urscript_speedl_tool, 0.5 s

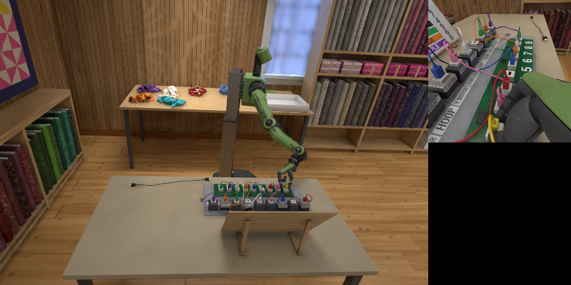R 473 916 1208, 9 83 -55, -100 10 -2, 11, tips 15 29 124, 15 65 125, 7 44 71, -10 40 66. Base. Camera 1801, 3 47 88, 100 -6 0

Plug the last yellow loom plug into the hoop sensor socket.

speedl(in_tool([-0.022, 0.034, -0.072, -0.28, -0.17, 0.17]), a=5)
rq_move(223)
set_thumb([0.000, 0.003, 0.000])
set_index([0.001, -0.003, 0.000])
set_middle([-0.002, 0.000, 0.006])
set_ring([0.000, 0.000, 0.000])
set_base([0.000, 0.000, 0.000])
